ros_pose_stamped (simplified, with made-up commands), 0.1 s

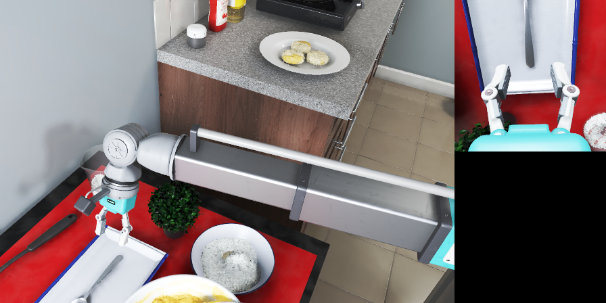R 260 -854 95, 39 -1 -92, -1 -100 1, 42. Camera 639 -466 766, -70 -29 -65, -44 90 7
pose: {position: {x: 0.2598, y: -0.8541, z: 0.0950}, orientation: {x: 0.980, y: -0.004, z: 0.200, w: 0.004}}
gripper: {position: 0.0423}

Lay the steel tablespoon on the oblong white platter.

pose: {position: {x: 0.2595, y: -0.8541, z: 0.1223}, orientation: {x: 0.981, y: -0.004, z: 0.192, w: 0.004}}
